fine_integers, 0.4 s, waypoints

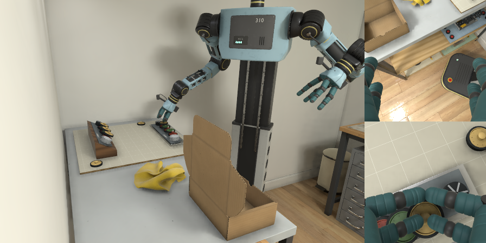R 169 -457 918, 27 -46 -85, -86 -51 0, 0, tips 19 -6 108, 19 7 108, -19 10 110, -19 -10 110. L 314 289 1165, 29 -58 -76, -92 -40 -4, 112, tips 19 66 131, 19 -66 131, -19 -66 131, -19 66 131. Base. Camera 1338 325 1374, -84 -45 -31, -48 88 2
16867,-45651,91765,24152,-13731,6931,0,1857,-648,10824,1857,713,10825,-1857,1004,10954,-1857,-974,10961,31431,28930,116506,22167,-14772,8451,11170,1857,6612,13103,1857,-6616,13100,-1857,-6616,13100,-1857,6615,13100,0,0,0

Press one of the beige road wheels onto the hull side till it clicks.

16892,-45777,90876,24140,-13728,6943,0,1857,-575,10770,1857,642,10728,-1857,647,10747,-1857,-688,10722,31443,28910,116512,22175,-14777,8442,11170,1857,6612,13103,1857,-6616,13100,-1857,-6616,13100,-1857,6616,13100,-1,3,1
